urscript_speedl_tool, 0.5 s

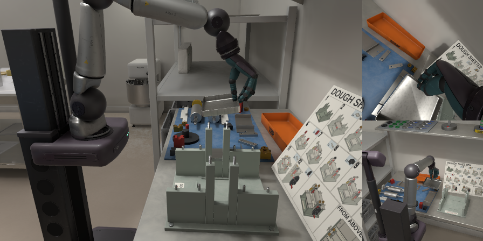R 175 227 825, -18 98 -1, 98 18 -7, 0, tips 15 38 124, 20 52 126, 4 52 125, -12 50 122, -28 49 109. Base. Camera 439, -1 34 94, 100 2 0

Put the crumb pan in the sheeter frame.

speedl(in_tool([-0.237, -0.021, -0.015, 0.11, -0.03, -0.01]), a=5)
rq_move(255)
set_thumb([0.000, 0.000, 0.000])
set_index([0.000, 0.000, 0.000])
set_middle([0.000, 0.000, 0.000])
set_ring([0.000, 0.000, 0.000])
set_little([0.000, 0.000, 0.000])
set_base([0.000, 0.000, 0.000])
